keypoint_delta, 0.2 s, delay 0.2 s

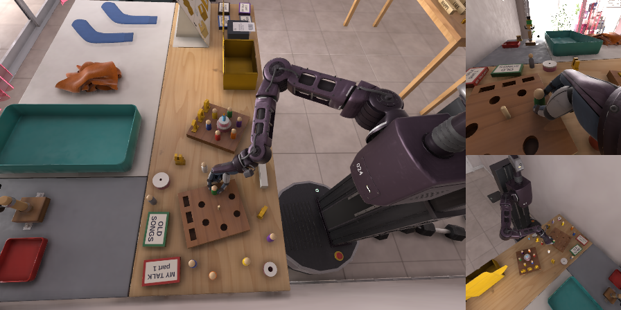R -32 728 256, -28 74 -61, -93 -4 38, 9, tips 13 24 104, 13 53 105, 6 38 52, -8 35 47, -18 35 43. Camera 775, 4 88 47, 100 -4 0

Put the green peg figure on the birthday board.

R500501500496500502504501499t500499500i500501500m500500500r499501499l500499501
